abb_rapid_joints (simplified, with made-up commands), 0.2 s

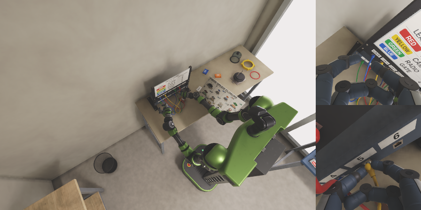R joints 6 14 70 70 -35 63, 737 -236 919, 72 -9 -68, -46 -80 -38, 0, tips 0 -9 147, 12 12 144, -12 -22 98. L joints -3 5 114 -123 52 -87, 658 95 1153, 81 -21 -54, 14 -83 54, 0, tips 0 13 146, 12 -21 146, -12 22 97. Torso joints 728. Base. Camera 146 537 2552, 35 -27 -89, -68 -73 -5
T_ROB_R: MoveAbsJ [6.3,14.4,69.7,70.0,-34.6,63.1], v10, fine, tool0;
T_ROB_R: g_MoveTo 0.0;
T_ROB_R: Set_thumb [0.0,-8.9,146.8];
T_ROB_R: Set_index [11.5,12.3,144.0];
T_ROB_R: Set_middle [-11.5,-21.5,97.8];
T_ROB_L: MoveAbsJ [-2.9,5.3,114.2,-123.2,52.2,-87.2], v10, fine, tool0;
T_ROB_L: g_MoveTo 0.0;
T_ROB_L: Set_thumb [0.0,12.8,145.7];
T_ROB_L: Set_index [11.5,-21.3,146.4];
T_ROB_L: Set_middle [-11.5,21.6,97.2];
Set_torso [728.1];
Set_base [0.0,0.0,0.0];

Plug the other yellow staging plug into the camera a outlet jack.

T_ROB_R: MoveAbsJ [6.3,14.7,69.2,70.1,-34.4,62.8], v10, fine, tool0;
T_ROB_R: Set_thumb [0.0,15.8,133.8];
T_ROB_R: Set_index [11.5,-19.8,126.7];
T_ROB_R: Set_middle [-11.5,-22.0,96.8];
T_ROB_L: MoveAbsJ [-2.9,5.5,113.9,-123.2,52.1,-87.2], v10, fine, tool0;
T_ROB_L: Set_thumb [0.0,12.7,145.6];
T_ROB_L: Set_index [11.5,-21.8,146.2];
T_ROB_L: Set_middle [-11.5,21.6,97.0];
Set_base [0.2,0.0,0.0];
